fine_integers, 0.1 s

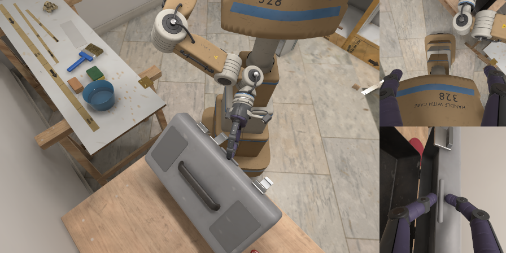R 575 -175 277, 94 -21 -27, 22 -24 95, 12, tips 0 -17 147, 0 11 147. L 279 -50 565, 0 0 -100, 0 -100 0, 126, tips 0 75 146, 0 -74 147. Camera 845 -266 894, -50 -4 -87, -7 100 0
57494,-17513,27691,16578,10978,10452,1158,0,-1713,14658,0,1105,14726,27923,-5047,56495,-31413,6,28,12610,0,7458,14601,0,-7408,14653

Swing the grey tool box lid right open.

59646,-19643,29926,17948,11141,10556,0,0,-1614,14635,0,405,14625,27957,-5145,56481,-31406,8,16,12610,0,7458,14601,0,-7408,14653
